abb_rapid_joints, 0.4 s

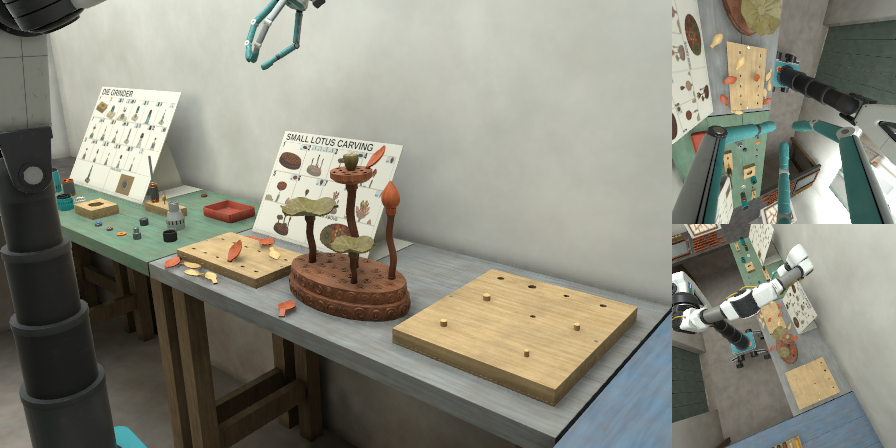R joints 114 18 -129 59 -28 101 48, 519 -44 479, -53 20 -83, -78 28 56, 29, tips 0 -21 200, 18 10 200, -18 11 199. Torso joints 486. Base. Camera -303 -1208 543, 63 71 -31, 74 -68 -4
MoveAbsJ [114.2,18.3,-129.2,58.9,-28.2,100.7,48.5], vmax, fine, tool0;
g_MoveTo 29.2;
Set_thumb [0.0,-21.0,199.6];
Set_index [18.0,10.4,199.7];
Set_middle [-18.3,10.7,199.4];
Set_torso [485.8];
Set_base [0.0,0.0,0.0];

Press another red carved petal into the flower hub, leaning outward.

MoveAbsJ [104.5,19.9,-125.6,67.0,-39.5,89.8,45.3], vmax, fine, tool0;
g_MoveTo 29.1;
Set_thumb [0.0,-20.8,199.3];
Set_index [17.6,10.1,199.7];
Set_middle [-18.3,10.8,199.3];
Set_base [0.1,0.1,0.0];
